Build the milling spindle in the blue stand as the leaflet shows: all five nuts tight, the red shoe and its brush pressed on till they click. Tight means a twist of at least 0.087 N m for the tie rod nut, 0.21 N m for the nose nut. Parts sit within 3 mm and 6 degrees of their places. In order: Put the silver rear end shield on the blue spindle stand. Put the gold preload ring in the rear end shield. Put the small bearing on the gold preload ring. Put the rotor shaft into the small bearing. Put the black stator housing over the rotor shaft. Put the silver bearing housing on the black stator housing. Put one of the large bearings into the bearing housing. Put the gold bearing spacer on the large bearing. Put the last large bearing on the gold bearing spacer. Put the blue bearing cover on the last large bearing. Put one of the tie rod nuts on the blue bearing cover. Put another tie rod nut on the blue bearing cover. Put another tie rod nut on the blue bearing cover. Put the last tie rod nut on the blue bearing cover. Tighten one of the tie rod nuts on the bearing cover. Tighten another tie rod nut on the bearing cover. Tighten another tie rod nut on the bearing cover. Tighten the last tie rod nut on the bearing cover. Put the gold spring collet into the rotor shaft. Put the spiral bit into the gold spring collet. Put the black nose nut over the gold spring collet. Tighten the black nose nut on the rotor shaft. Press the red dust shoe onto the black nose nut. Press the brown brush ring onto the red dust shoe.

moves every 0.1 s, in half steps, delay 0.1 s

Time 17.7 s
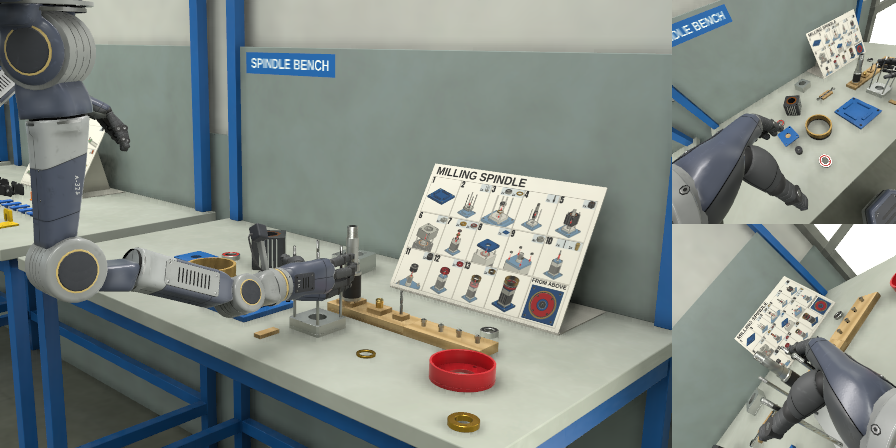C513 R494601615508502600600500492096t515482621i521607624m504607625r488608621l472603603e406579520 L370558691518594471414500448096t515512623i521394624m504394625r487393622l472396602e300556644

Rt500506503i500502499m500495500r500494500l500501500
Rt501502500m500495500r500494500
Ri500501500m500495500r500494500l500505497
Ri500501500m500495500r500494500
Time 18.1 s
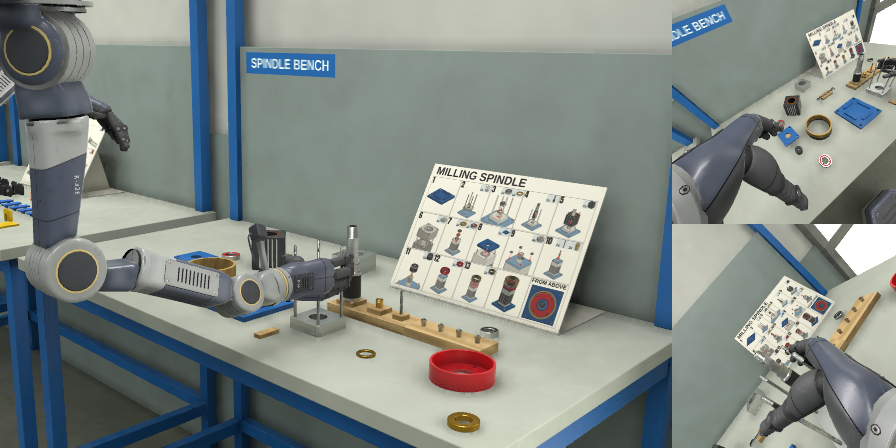C513 R494601615507502600600500493096t515487623i521608623m504600625r488601621l471603603e406579520 L370558691518594471414500448096t515512623i521394624m504394625r487393622l472396602e300556644

Rt500498500m500495500r500494500
Rt500498499m500495500r500494500
Rm500495500r500499500
Rm500495500
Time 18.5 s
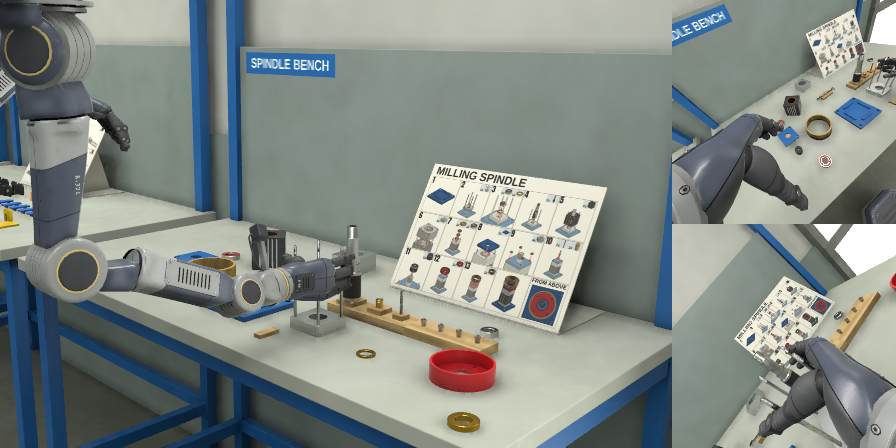C513 R494601615508502600600500492096t516485622i521609623m504593625r488594621l472605602e406579520 L370558691518594471414500448096t515512623i521394624m504394625r487393622l472396602e300556644

Rm500495500
Rm500495500
Rt499510504i500498501m499500500r500499500l500499501
Rt500521506i500492503m500498500r500497501
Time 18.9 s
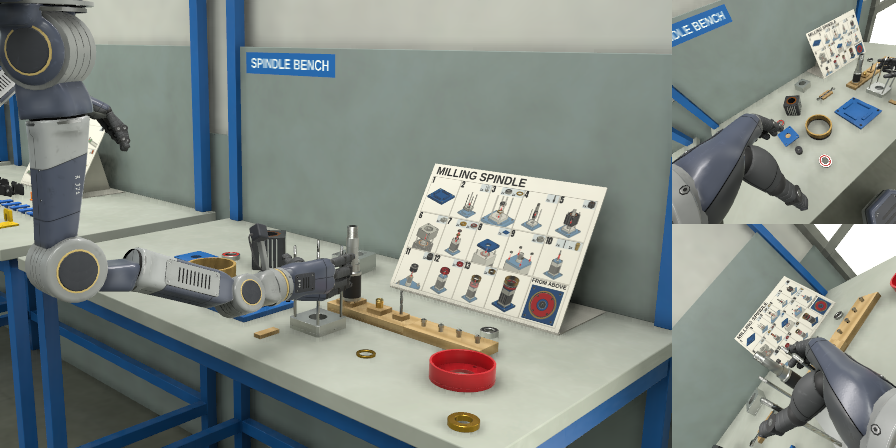C513 R494601615507502600600500493096t515486622i521609623m504589625r488595621l472605602e406579520 L370558691518594471414500448096t515512623i521394624m504394625r487393622l472396602e300556644

Rt501535505i500485504m500494499r500495501l500498501
Rt503547501i499475505m500487498r500492501
Rt503546500i499475505m500485498
R500498496500500500500l500502499
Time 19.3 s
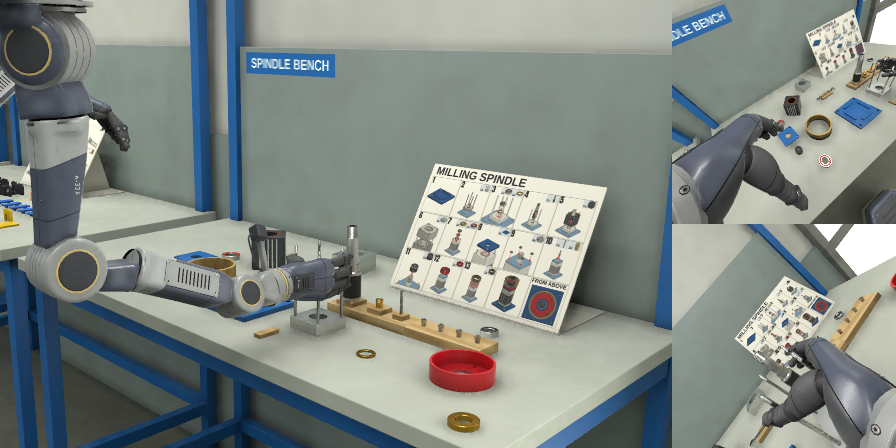C513 R494601615507502600600500493085t515497625i521605624m504589624r487595621l472603603e406579520 L370558691518594471414500448096t515512623i521394624m504394625r487393622l472396602e300556644

Rr500491501
hold
Rl500499501
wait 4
R500486496t500538499
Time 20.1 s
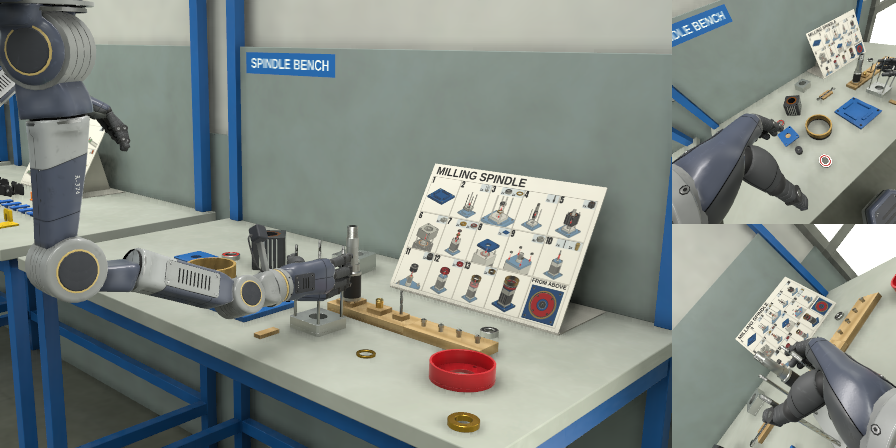C513 R494601615507501600600499493083t516499625i520605624m504589624r487595622l472603603e406579520 L370558691518594471414500448096t515512623i521394624m504394625r487393622l472396602e300556644

R500472496
R499458498
R497454499
R497458499
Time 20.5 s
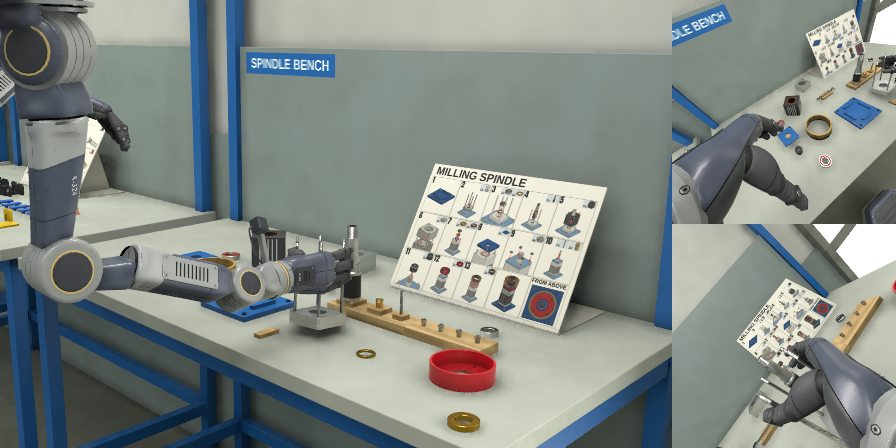C513 R494595615507502600600500493082t515499625i520604624m503589624r486595622l472603603e403579521 L370558691518594471414500449096t515512623i521394624m504394625r487393622l472396602e300556644

R499466498
R500480496t499537499m501486500r502491500
hold
hold
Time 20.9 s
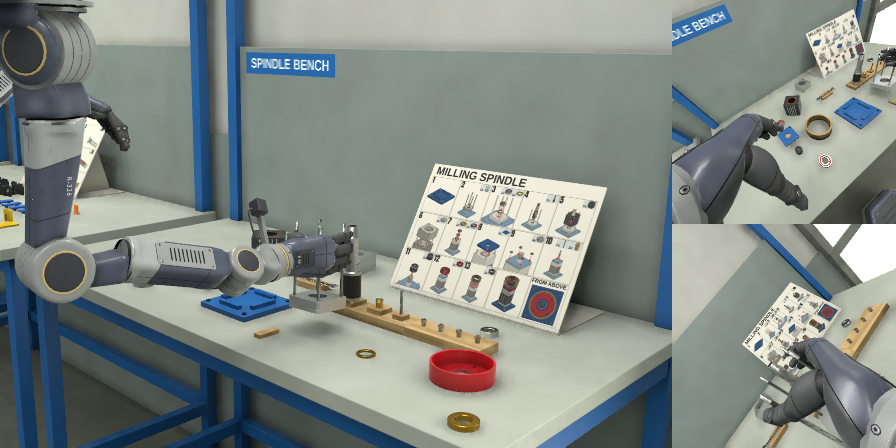C513 R494590615507502600600500493082t515499625i520604624m503589624r486595622l472603603e402579521 L370558691518594471414500448096t515512623i521394624m504394625r487393622l472396602e300556644

hold
R499484498m501484499r501490501
R499470498
R497466499
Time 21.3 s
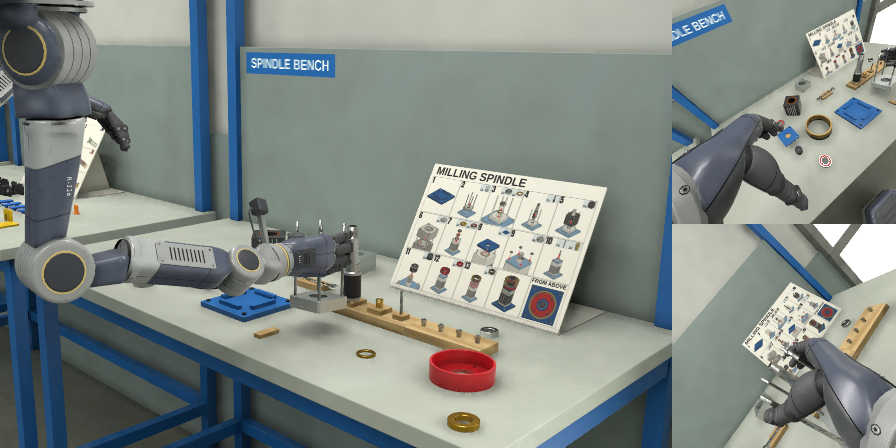C513 R494588615507501600600500493083t514500625i520604624m503590625r487595621l472603603e402579521 L370558691518594471414500448096t515512623i521394624m504394625r487393622l472396602e300556644

R497472497
R499484496
hold
hold
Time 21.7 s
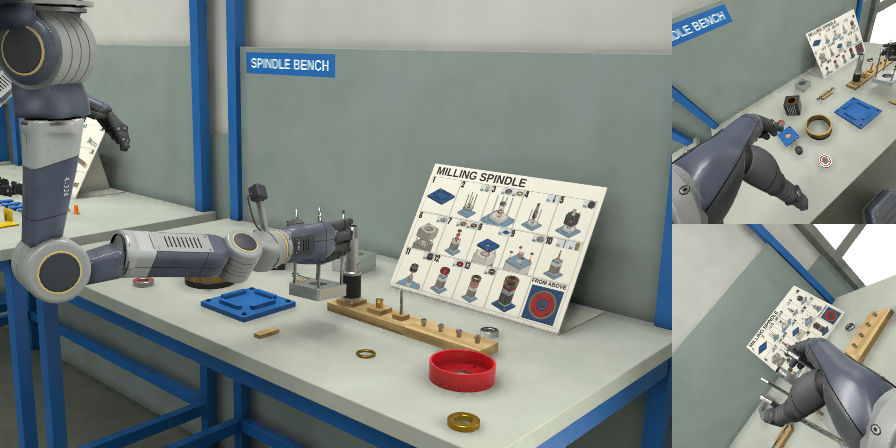C513 R494584615507502600600500493083t514499625i520604624m503590625r487595621l472603603e401579521 L370558691518594471414500448096t515512623i521394624m504394625r487393622l472396602e300556644

B500501500
R499496498 B500507500
B500517500
B500529500
